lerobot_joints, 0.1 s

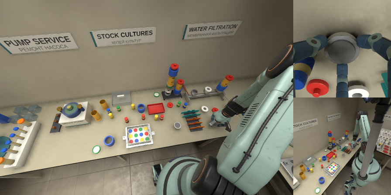R joints 48 44 117 15 16 -110, 271 -325 28, 0 0 -100, 67 74 0, 46, tips 0 -31 147, 27 15 147, -26 15 146. Torso joints 307. Base. Head -9 54. Camera 42 199 769, 58 -9 -81, -15 -99 0
{"j1.pos": 48.0, "j2.pos": 43.5, "j3.pos": 117.1, "j4.pos": 14.5, "j5.pos": 15.9, "j6.pos": -109.9, "grip.pos": 32, "thumb_x.pos": 0.0, "thumb_y.pos": -31.3, "thumb_z.pos": 146.5, "index_x.pos": 26.7, "index_y.pos": 15.3, "index_z.pos": 146.5, "middle_x.pos": -26.1, "middle_y.pos": 15.4, "middle_z.pos": 146.4, "t1.pos": 307.0, "forward.pos": 0.0, "left.pos": 0.0, "turn_left.pos": 0.0, "pan.pos": -8.6, "tilt.pos": 54.4}

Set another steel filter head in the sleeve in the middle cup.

{"j1.pos": 48.0, "j2.pos": 41.4, "j3.pos": 117.6, "j4.pos": 13.2, "j5.pos": 17.5, "j6.pos": -108.6, "grip.pos": 22, "thumb_x.pos": 0.0, "thumb_y.pos": -22.6, "thumb_z.pos": 143.7, "index_x.pos": 14.3, "index_y.pos": 8.0, "index_z.pos": 141.7, "middle_x.pos": -14.0, "middle_y.pos": 8.7, "middle_z.pos": 141.8, "t1.pos": 307.1, "forward.pos": 0.0, "left.pos": -0.2, "turn_left.pos": 0.0, "pan.pos": -8.6, "tilt.pos": 54.4}
